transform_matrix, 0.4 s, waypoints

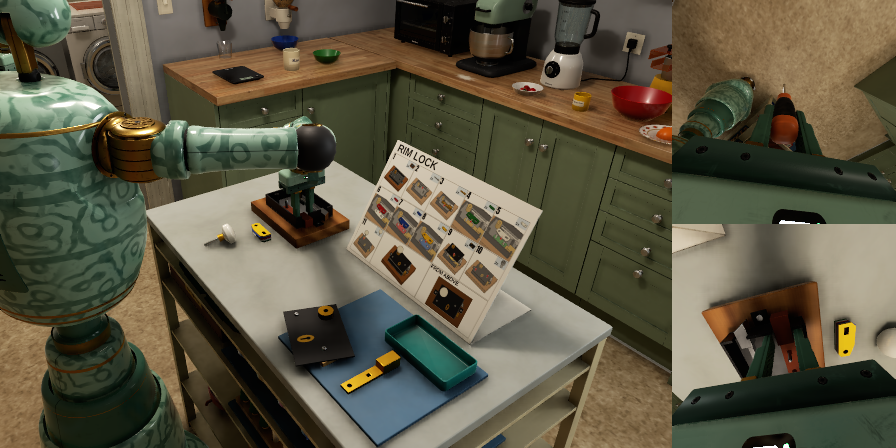R 456 -353 68, 0 0 -100, -86 51 0, 28. L 402 515 274, 0 -1 -100, 100 8 0, 28. Base. Camera -669 -955 797, 78 35 -52, 41 -91 0
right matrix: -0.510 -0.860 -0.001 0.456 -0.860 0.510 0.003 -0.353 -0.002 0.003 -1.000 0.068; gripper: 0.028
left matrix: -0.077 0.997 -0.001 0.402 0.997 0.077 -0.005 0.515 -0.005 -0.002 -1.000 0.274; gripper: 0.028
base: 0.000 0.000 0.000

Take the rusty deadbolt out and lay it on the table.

right matrix: -0.510 -0.860 -0.001 0.456 -0.860 0.510 0.003 -0.353 -0.002 0.003 -1.000 0.054
left gripper: 0.000
